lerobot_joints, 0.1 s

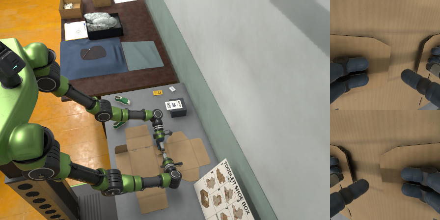R joints -1 26 46 71 -83 73, 597 -44 24, 0 50 -87, 0 -87 -50, 40, tips 0 -29 129, 12 28 131, -12 28 131. L joints 1 27 44 71 -85 72, 598 52 24, -1 -50 -86, -1 -86 50, 40, tips 0 29 129, 12 -28 131, -12 -28 131. Torso joints 702. Base. Camera 375 -738 1444, 18 61 -77, 97 -25 3
{"right_j1.pos": -0.5, "right_j2.pos": 26.2, "right_j3.pos": 46.0, "right_j4.pos": 71.0, "right_j5.pos": -83.2, "right_j6.pos": 73.2, "right_grip.pos": 32, "right_thumb_x.pos": 0.0, "right_thumb_y.pos": -29.0, "right_thumb_z.pos": 129.3, "right_index_x.pos": 11.5, "right_index_y.pos": 27.8, "right_index_z.pos": 130.7, "right_middle_x.pos": -11.5, "right_middle_y.pos": 28.0, "right_middle_z.pos": 130.6, "left_j1.pos": 0.5, "left_j2.pos": 27.3, "left_j3.pos": 44.1, "left_j4.pos": 70.8, "left_j5.pos": -84.8, "left_j6.pos": 72.0, "left_grip.pos": 32, "left_thumb_x.pos": 0.0, "left_thumb_y.pos": 29.0, "left_thumb_z.pos": 129.2, "left_index_x.pos": 11.5, "left_index_y.pos": -28.4, "left_index_z.pos": 130.9, "left_middle_x.pos": -11.5, "left_middle_y.pos": -27.7, "left_middle_z.pos": 130.5, "t1.pos": 701.5, "forward.pos": 0.0, "left.pos": 0.0, "turn_left.pos": 0.0}

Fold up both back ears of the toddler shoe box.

{"right_j1.pos": 3.4, "right_j2.pos": 24.6, "right_j3.pos": 52.0, "right_j4.pos": 74.2, "right_j5.pos": -89.4, "right_j6.pos": 76.3, "right_grip.pos": 33, "right_thumb_x.pos": 0.0, "right_thumb_y.pos": -29.5, "right_thumb_z.pos": 129.1, "right_index_x.pos": 11.5, "right_index_y.pos": 28.1, "right_index_z.pos": 130.9, "right_middle_x.pos": -11.5, "right_middle_y.pos": 30.2, "right_middle_z.pos": 131.3, "left_j1.pos": 4.2, "left_j2.pos": 25.1, "left_j3.pos": 51.6, "left_j4.pos": 73.8, "left_j5.pos": -90.5, "left_j6.pos": 75.8, "left_grip.pos": 32, "left_thumb_x.pos": 0.0, "left_thumb_y.pos": 29.6, "left_thumb_z.pos": 129.1, "left_index_x.pos": 11.5, "left_index_y.pos": -30.2, "left_index_z.pos": 131.6, "left_middle_x.pos": -11.5, "left_middle_y.pos": -28.1, "left_middle_z.pos": 131.0, "t1.pos": 701.4, "forward.pos": 0.0, "left.pos": 0.0, "turn_left.pos": 0.0}
